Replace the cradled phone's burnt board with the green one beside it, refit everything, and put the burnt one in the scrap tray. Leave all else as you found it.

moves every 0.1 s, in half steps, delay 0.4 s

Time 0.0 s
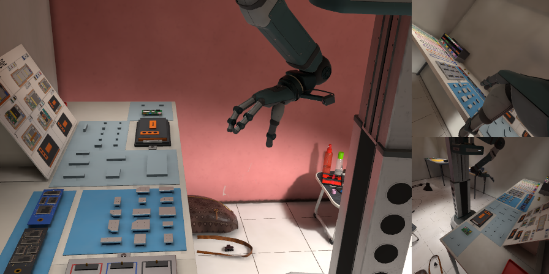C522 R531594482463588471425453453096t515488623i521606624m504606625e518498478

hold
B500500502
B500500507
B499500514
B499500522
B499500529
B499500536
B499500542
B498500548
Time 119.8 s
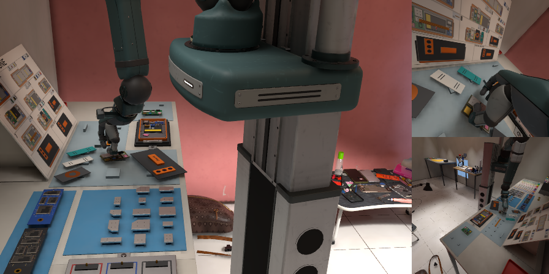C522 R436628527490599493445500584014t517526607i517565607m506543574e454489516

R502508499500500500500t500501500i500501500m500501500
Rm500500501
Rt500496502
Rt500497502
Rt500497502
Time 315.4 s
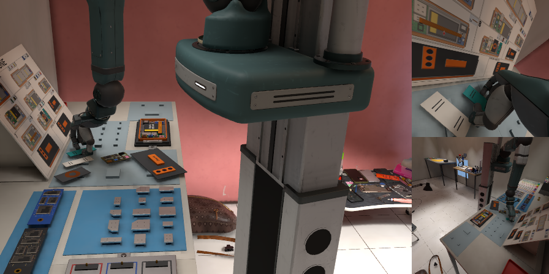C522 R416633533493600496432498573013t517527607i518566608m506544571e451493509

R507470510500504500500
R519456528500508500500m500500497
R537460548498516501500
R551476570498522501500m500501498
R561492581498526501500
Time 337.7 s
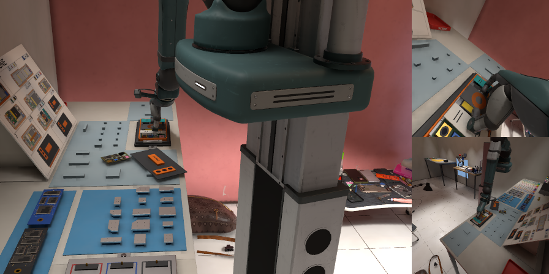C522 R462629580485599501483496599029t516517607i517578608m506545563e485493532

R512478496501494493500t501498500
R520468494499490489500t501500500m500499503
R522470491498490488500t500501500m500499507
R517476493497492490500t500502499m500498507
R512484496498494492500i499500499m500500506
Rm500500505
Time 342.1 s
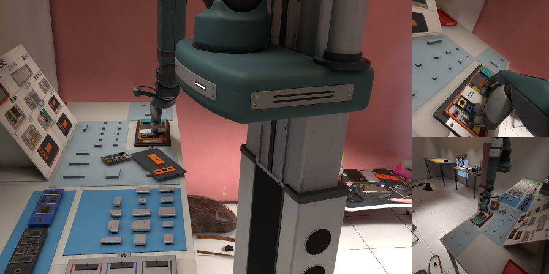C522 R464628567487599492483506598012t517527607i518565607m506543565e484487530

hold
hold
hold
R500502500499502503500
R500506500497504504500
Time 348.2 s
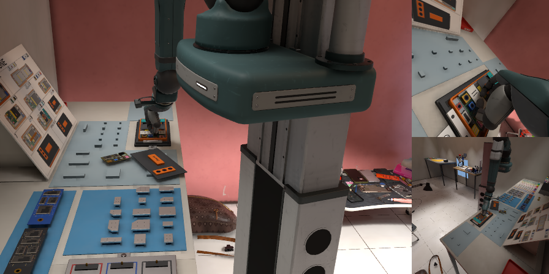C522 R462631568499600502463498593000t517537601i519559603m506544573e482492530

R504484495t500497502i500500503m500500497
R500482500t499491504i499507504m500500506
R500488500
R500496500i499505502
hold
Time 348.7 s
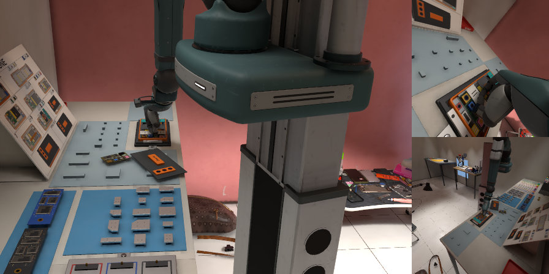C522 R463630567499600500463500593000t519542602i519554604m507544569e482490530

hold
R499500516500502500500
R495498534
R492498558500504500500
R493496576500504500500
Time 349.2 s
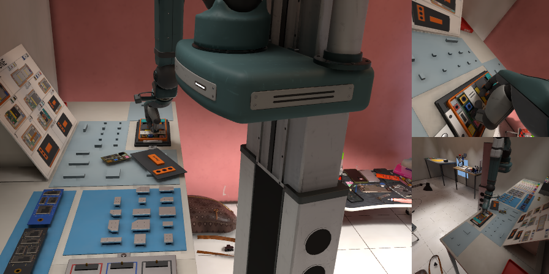C522 R463627567500600500463500593004t518533606i518561608m507543574e482488529

R493496585500506500500
R491496582
R494504562500504500500
R496510540
R499508519
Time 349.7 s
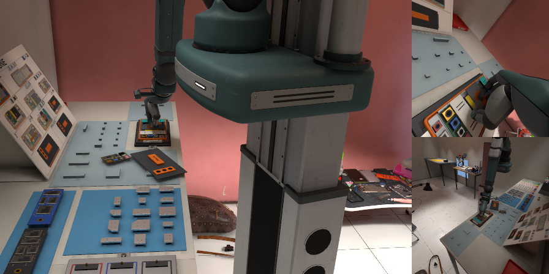C522 R461627580500600500465500594004t518533606i518561608m507543574e485491531

hold
hold
hold
R500504500
R500510500
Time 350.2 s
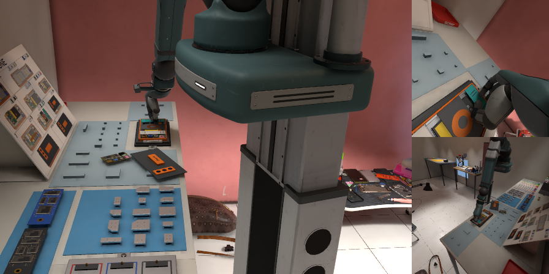C522 R460628592499600499467500595004t518533606i518561608m507543574e485495532

R500516500
R500520500
R499528498
R501534497
R501538497i499502503
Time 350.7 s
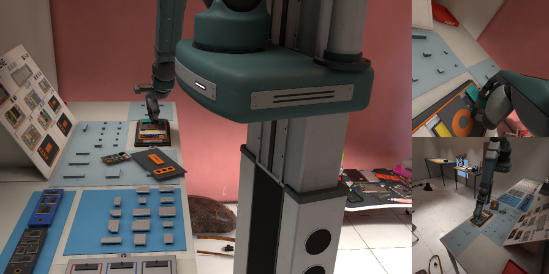C522 R460629592499600500467500595004t518533606i518561608m507543574e485496533

R501540497t500501501i499501502
Rt501504500i500499501m500500497
R502538495t501506500i500497501
R501528493t501506500i500496501m500500497
R503516492i500497502m500500497
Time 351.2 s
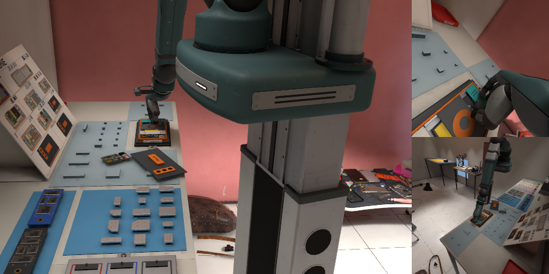C522 R460630593498600502468498595002t517534604i519559604m507543574e485498533

R503504492t500494504i499504505m500500502
R503494492t499491505i498506507m500500502
R501488493i498507506m500500503
R501486497i499506504m499500502
R500490500t501500500i500502501
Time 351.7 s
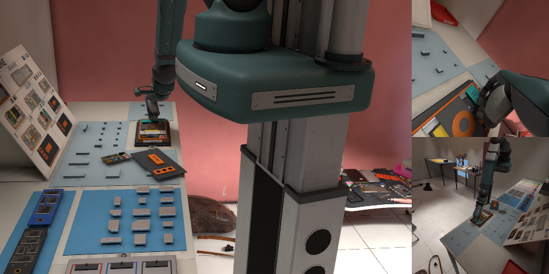C522 R460630593499600501468499595000t518541603i519556603m507544570e485497533

Rt500501499i500499499m500500501
Ri500497498
hold
R502498499t500494500i500505499
R506488499t500492500i499508499
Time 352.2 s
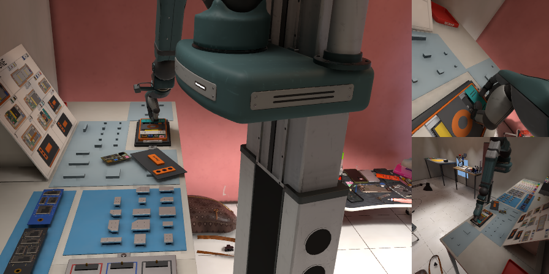C522 R460628592499600500467500595006t518532607i518563610m506543574e485495532

R516476496500502500500
R539470488500506500500
R564470484500512500500
R586476479500516500500
R596480476500516500500
R600482474499518498500
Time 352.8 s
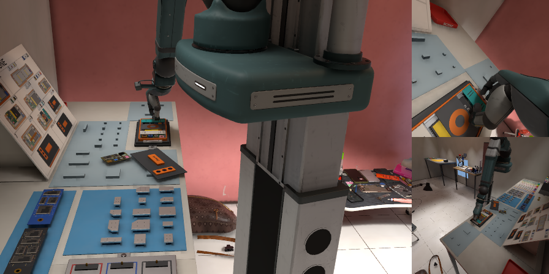C522 R462624592499600500469500595016t517526606i517569607m507543574e488490532

R600484474499518498500
R596486476499518498500
R586486479499516498500
R567490485500514500500
R546494489500510500500
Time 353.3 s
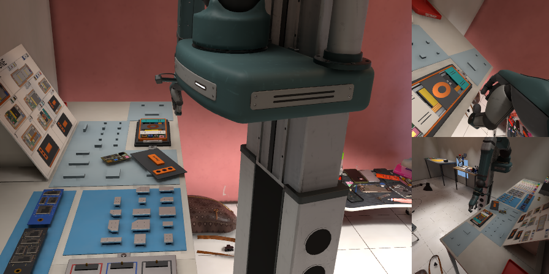C522 R485618586499600500483500598016t517525606i517569607m507543574e500481532

R525496496
hold
hold
hold
B499500501
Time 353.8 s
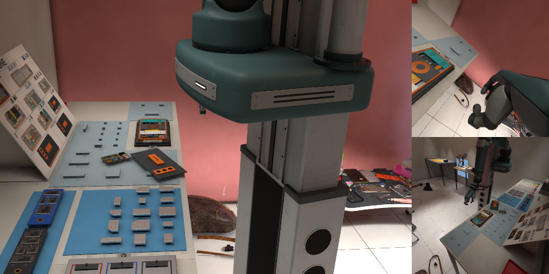C522 R502615581500600500495500600016t517525606i517569607m507543574e509477531

B495500506
B490500513
B484500521
R500502500 B479499528
B473499535
B468499540
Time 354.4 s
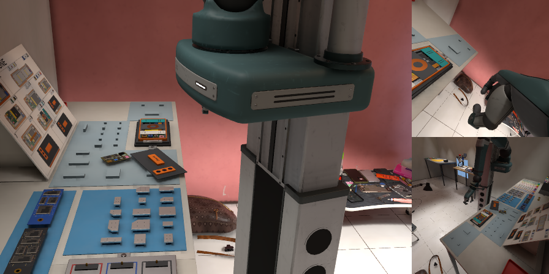C522 R502615582500600500494500600016t517525606i517569607m507543574e510477532

R500500500 B463499546
B459498553
B455497560
B451497563
R500500500 B447497566
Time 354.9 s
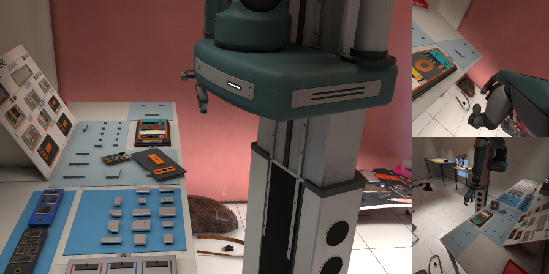C522 R500615583500600500482500598016t517525606i517569607m507543574e514477535

B443496571
B441496576
B438495578
B437495580
B435495583
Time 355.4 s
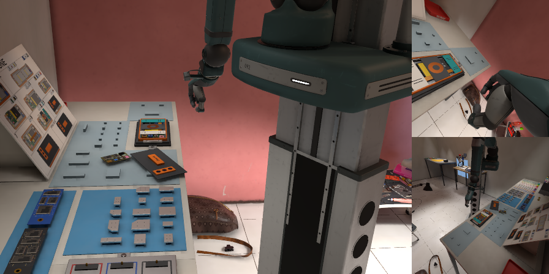C522 R495615586500600500460500592016t517525606i517569607m507543574e519477542

B433494584
B432494586
B432494586
B433494584
B433494585
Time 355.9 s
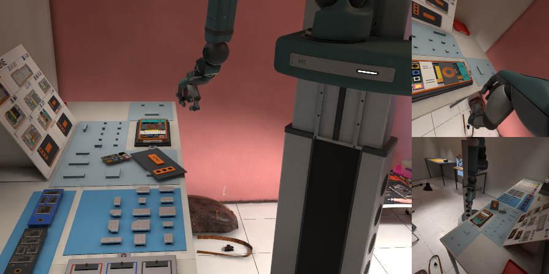C522 R488615587500600500435500576016t517525606i517569607m507543574e524477553

R499500498 B434494583
B436494580
B438495577
B440495574
B443495572
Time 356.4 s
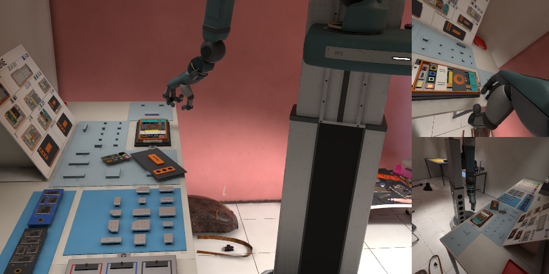C522 R480615586500600500414500551016t517525606i517569607m507543574e526477565

R498500501 B447496568
B450496562
B454496556
B458497551
R500500500 B462498543
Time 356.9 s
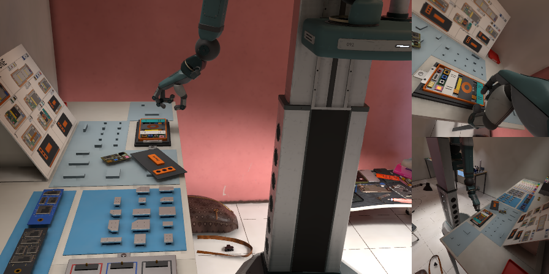C522 R474615583500600500403500524016t517525606i517569607m507543574e524477575

B467498537
R500500500 B472498531
B478499524
B483499516
R500500500 B488499512
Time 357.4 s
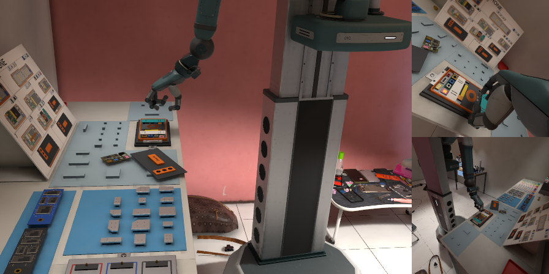C522 R470615580500600500400500504016t517525606i517569607m507543574e520477582

B493499507
hold
hold
hold
hold
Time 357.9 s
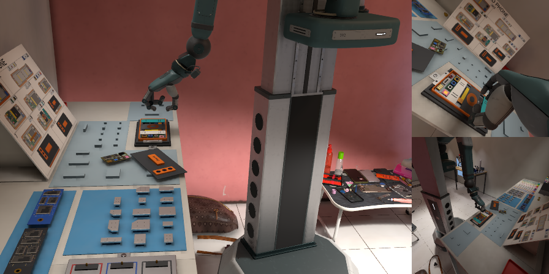C522 R468615579500600500400500496016t517525606i517569607m507543574e519477585

hold
hold
hold
hold
hold
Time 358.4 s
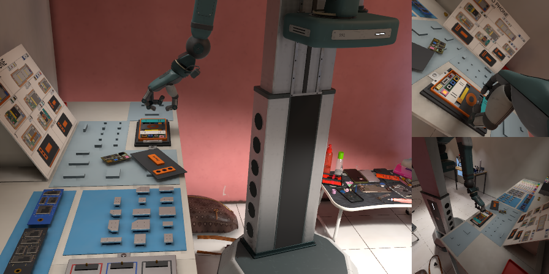C522 R468615580500600500400500496016t517525606i517569607m507543574e519477586

B500500500
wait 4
R501500486500496500500
R501500468500492500500
R504500444501486502500
R505500423503480501500
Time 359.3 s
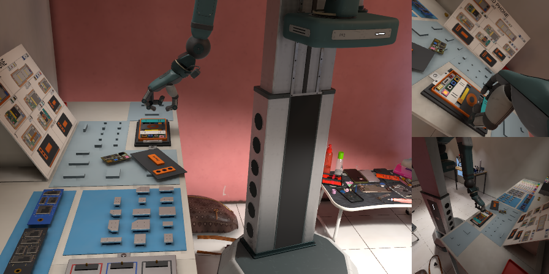C522 R468615579500600500400500495016t517525606i517569607m507543574e519477585

R504500405503476501500
R506500395503474501500
R507500392501474502500
R507502392501474502500
R507502390501476502500
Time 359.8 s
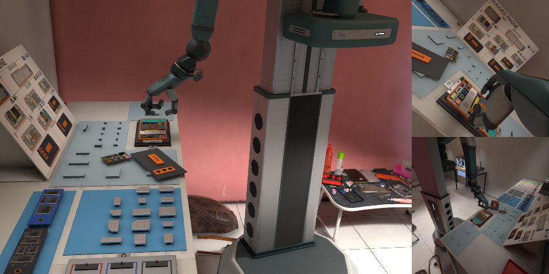C522 R469615564499600501402500481016t517525606i517569607m507543574e519478576

R507502390501476502500
R507504392501476502500
R506514400501478502500
R506536422501484502500
R506554447501488502500
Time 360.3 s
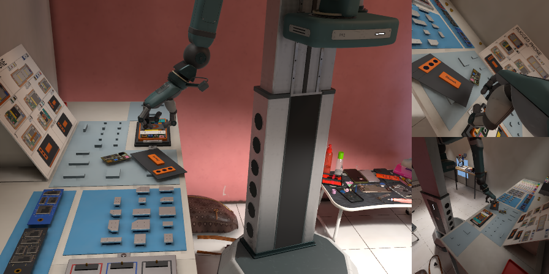C522 R470616536497600503409499459016t517525606i517569607m507543574e523480560

R503552471
R501540488
R501520497
hold
R502500499
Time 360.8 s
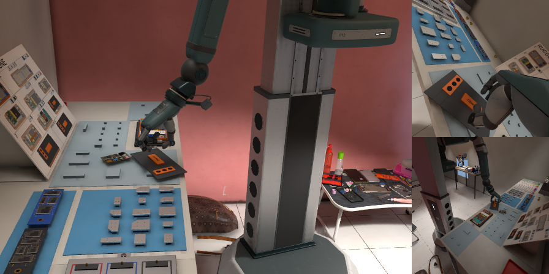C522 R471625519496600504415499447016t517525606i517569607m507543574e523491550

hold
hold
hold
hold
R500508500
R503516501500498500500
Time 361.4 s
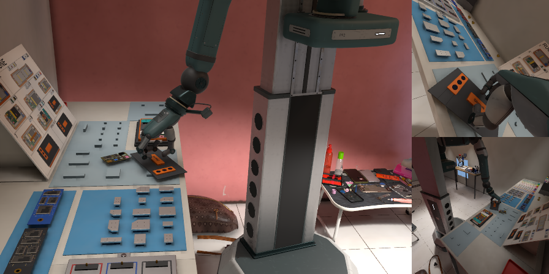C522 R472628518496600503415498447016t517525606i517569607m507543574e523493550

R503518501
R502512499
R500506500500500500500
hold
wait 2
Rt500505500i500495500
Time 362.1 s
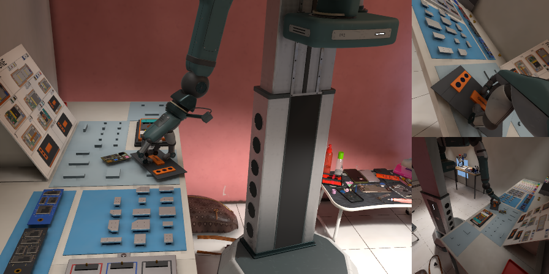C522 R472631518496600504416498446016t517525606i517569607m507543574e523496549

hold
hold
Ri500495500
Rt500497500
Rt500501499i500497499
Rt501511495i502490494m500500497
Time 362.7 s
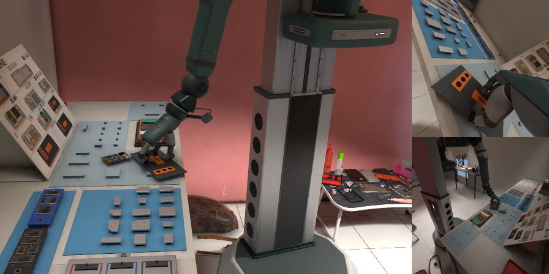C522 R472631519496600504416498446010t517529607i518565607m507543574e523496549

Rt502521490i504483489
Rt503523488i505481487m500500497
Rt503525486i505478486m500500497
Rm500500497
Rm500500497
Rm500500497
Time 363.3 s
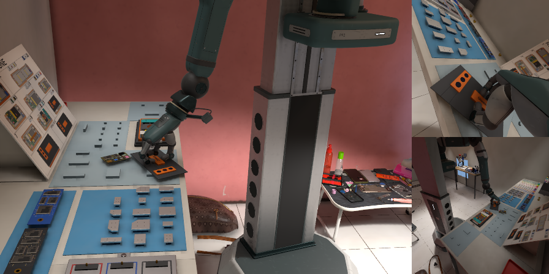C522 R472631519496600504416498446009t517529606i518562607m507543572e523496549

R500496500
R500486500m500500497
R499470507
R497450520500504500500
R491448543500508500500m500501498
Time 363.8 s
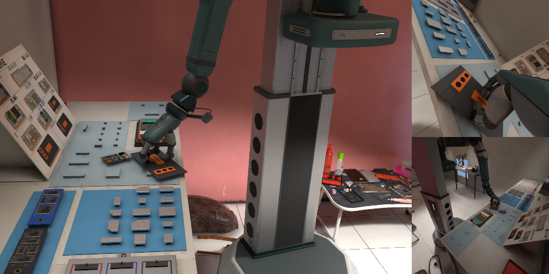C522 R472631519496600504416498446008t517530607i518563608m507544567e523496549

R486462573500514500500
R483482593500518500500
R483494600500520500500
R482498602500520500500
R481498605500522500500
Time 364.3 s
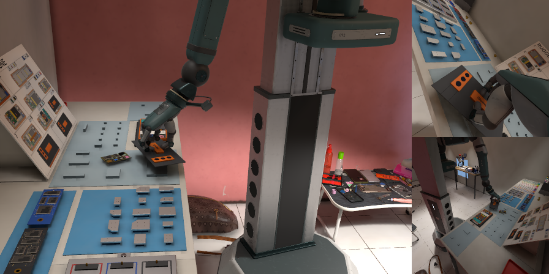C522 R471622525496600504413498450008t518530607i518562608m507544564e523486555

R482500607502522499500
R482502607502522499500
R483504604500522500500
R484508601500520500500
R487514582502516499500
